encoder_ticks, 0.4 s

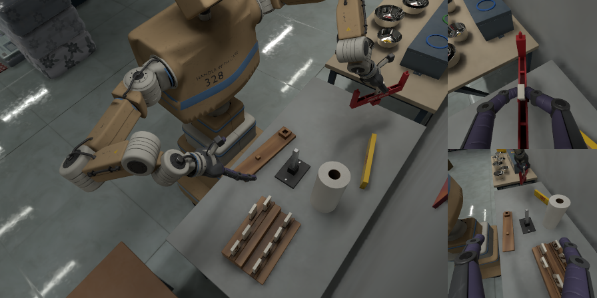R joints 89 72 -58 115 -70 37 165, 369 -242 971, 12 75 -65, 97 -22 -9, 126, tips 0 -74 146, 0 74 147. L joints 120 14 -139 90 -76 -2 -47, 503 389 832, 26 57 -78, 90 -43 -1, 4, tips 0 9 145, 0 -11 145. Torso joints 364. Base. Camera 708 -543 1706, -44 34 -83, 72 69 -10
3065,2867,1392,3354,1253,2471,3929,126,0,-74,146,0,74,147,3415,2213,463,3069,1187,2024,1509,4,0,9,145,0,-11,145,364,0,0,2048

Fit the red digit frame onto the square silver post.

3065,2866,1392,3354,1253,2470,3929,126,0,-74,146,0,74,147,3490,2238,505,3247,1209,1960,1468,0,0,-20,127,0,32,112,364,0,0,2048
